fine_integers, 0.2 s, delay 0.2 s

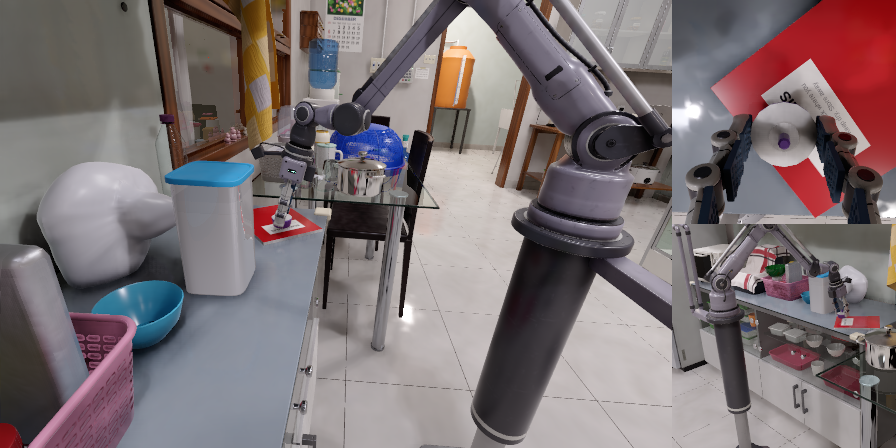R 525 -194 53, 24 1 -97, 1 -100 0, 47. Camera 378 515 342, 2 -92 -39, -100 -5 6
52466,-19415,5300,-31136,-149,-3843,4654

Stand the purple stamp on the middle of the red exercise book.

55065,-25565,4556,-31199,-30,-3949,4194
